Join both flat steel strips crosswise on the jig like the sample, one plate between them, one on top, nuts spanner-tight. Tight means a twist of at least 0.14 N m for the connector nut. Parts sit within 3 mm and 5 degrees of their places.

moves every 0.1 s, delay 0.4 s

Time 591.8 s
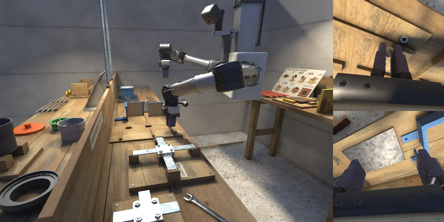C517 R500534569500600500500500400094e528500645 L506585467500600501547501412013e560516409

L488492443500486500500
L488493442500486500500
L488493442499486500500
L488494444499487500500
L489496449499488500500e498498501
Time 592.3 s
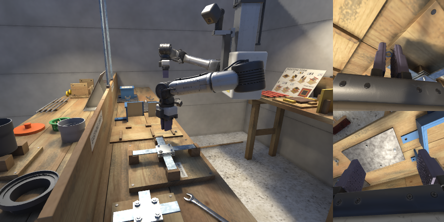C517 R500534569500600500500500400094e528500645 L500579436500600501569501427013e573516402

L492500462499491500500e498498501
L494503477499494501500e498500501
L497504489
hold
hold
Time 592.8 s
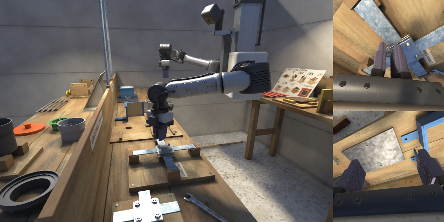C517 R500534569500600500500500400094e528500645 L495577407500600500583500445013e575517402

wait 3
L500500501
L500500501
L500500501
hold
hold
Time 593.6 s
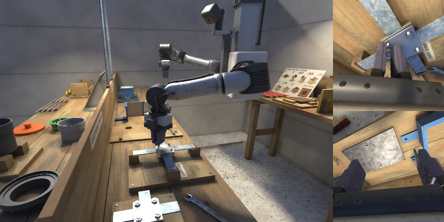C517 R500534569500600500500500400094e528500645 L494578405500600500585500447013e575517402

L500504500
L500508500
L500508500501500499500
L500506500501503499500
L500503500500522500500
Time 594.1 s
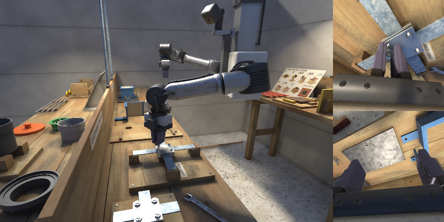C517 R500534569500600500500500400094e528500645 L494578405500600500585500447013e574517402

L500501500499541501500
L500501500500550501500e500499500
L500501500500551500500
L500501500500551500500
L500501500500551500500
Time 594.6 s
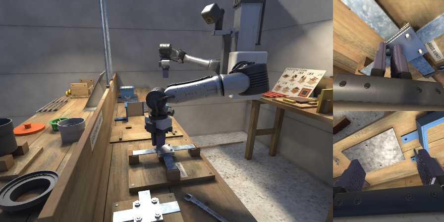C517 R500534569500600500500500400094e528500645 L494581405500600500564500423013e574518402

L500501500500552500500
L499501500500552500500e498498501
L499501500500552500500
L499501501500551500500
L500501501500551500500
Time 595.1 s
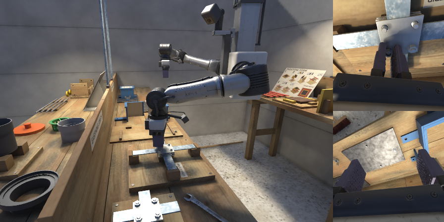C517 R500534569500600500500500400094e528500645 L494581405500600500471500404013e574519402

L500501501500548500500
L500501501500530500500
hold
hold
L500501501500500500500
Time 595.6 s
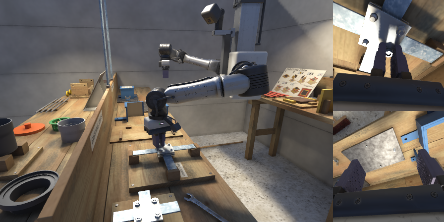C517 R499534569500600500500500400094e528500645 L494581405501600500405500469013e574519402

L500501501500500500510
L500501501500500500508
hold
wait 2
L504501497
L508502498e509498497
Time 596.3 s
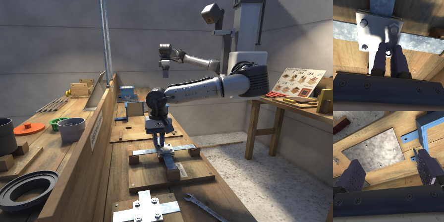C517 R500534569500600500500500400094e528500645 L494581405500600500403500477018e574519402

L504502510e504497499
L497501522e494496503
L491501519
L488501505
L494500479
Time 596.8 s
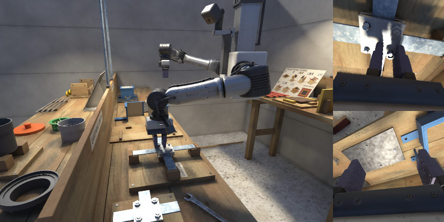C517 R499534569500600500500500400094e528500645 L496582405500600499403500477023e575519401

L505498462
L511497470
L512498492
L505500522
L496501538
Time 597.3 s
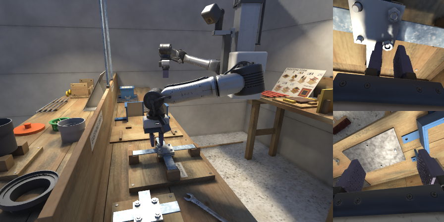C517 R500534569500600500500500400094e528500645 L493582405501600500403501477023e573519402

L489502530
L487502509
L495500479e496499502
L505499461e507500497
L512498467e515499494
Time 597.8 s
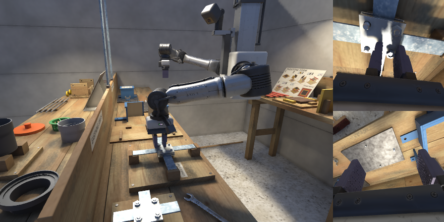C517 R499534568500600500500500400094e528500645 L494581409500600499403500477021e573519402

L512498492
L504500522
L495501539
L489502530
L488502507
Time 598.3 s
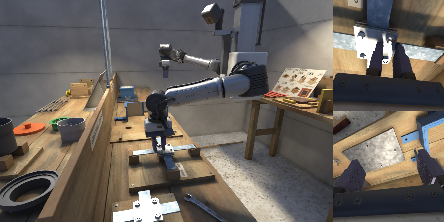C517 R500534568500600500500500400094e528500644 L496581399500600500403500477021e576518401

L495500478
L505499462
L511498469
L512498492
L505500522
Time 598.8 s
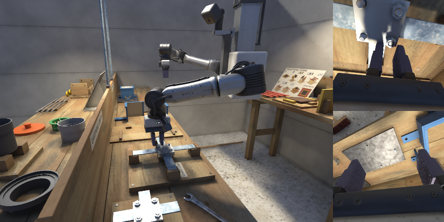C517 R500534569500600500500500400094e528500645 L492582409501600500403501477023e572518403

L496501539e494496503
L489502530e484494507
L487502507
L495500478
L505499462
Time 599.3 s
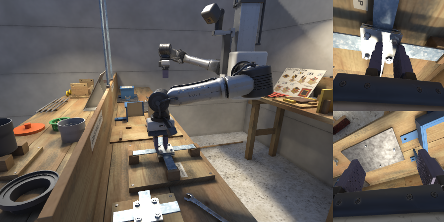C517 R499534568500600500500500400094e528500644 L495581405499600499403499477023e575519401

L511498470
L512498492
L505499521
L495501538
L489502531
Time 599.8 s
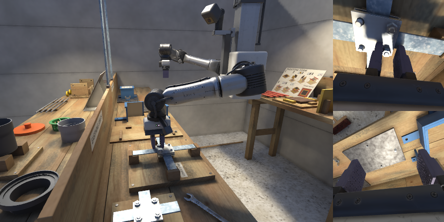C517 R500534569500600500500500400094e528500645 L494582401501600500403501477021e575519402

L488502508
L495500478
L505499462e508500497
L511498470e515499494
L512498493e516500494
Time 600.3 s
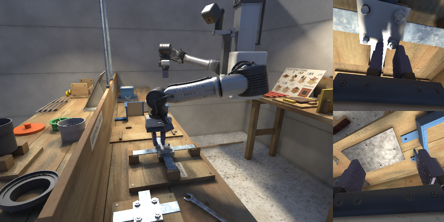C517 R500534569500600500500500400094e528500645 L493582410500600499403500477021e572519403

L505500522e506500498
L496502538e494498503
L488501531e484496507
L487501511
L495501481
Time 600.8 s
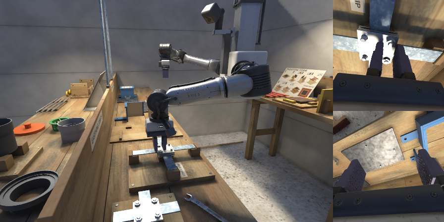C517 R499534568500600500500500400094e528500645 L496581401500600499403500477023e576519401

L505499462
L512498465
L512498486
L503500509
L494501520
